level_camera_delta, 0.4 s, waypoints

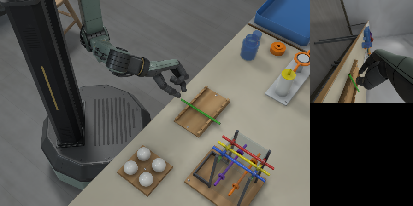R 81 1073 852, 57 71 -42, 67 -11 73, 3, tips 20 40 149, 21 72 150, 8 53 89, -13 48 80. Base. Camera 1903, -1 80 60, 100 1 0

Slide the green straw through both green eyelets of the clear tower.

R503521500499500501501t500499500i499500500m500500499r500500500 B500500500
